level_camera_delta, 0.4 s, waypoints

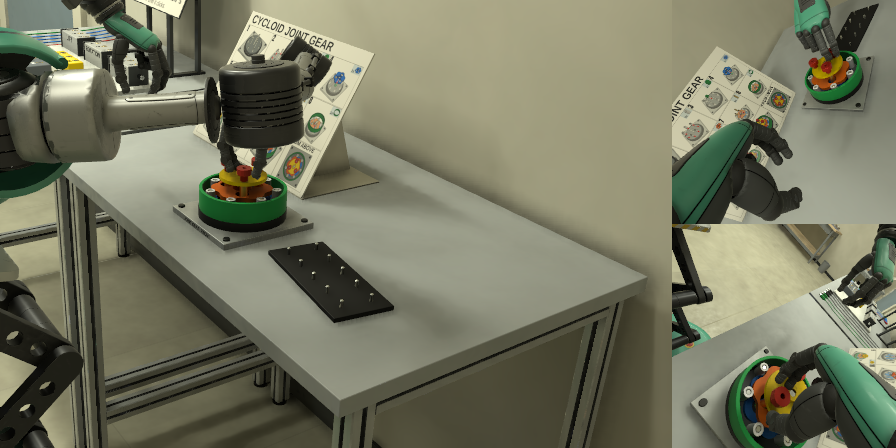R -118 505 1322, 0 100 0, -82 1 58, 34, tips 15 22 125, 24 71 126, 6 71 126, -10 41 66, -21 39 60. L -339 446 1546, 0 100 0, -100 0 10, 36, tips 15 -21 125, 24 -72 126, 6 -72 125, -10 -40 66, -21 -39 59. Base. Camera 1469, 3 41 91, 100 -7 0

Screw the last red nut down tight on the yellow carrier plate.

R500501501499395500501t500500500m500499500l500500500 L500500500500501500501t500500500i500500500m499499501r500500499l500500500 B500500500
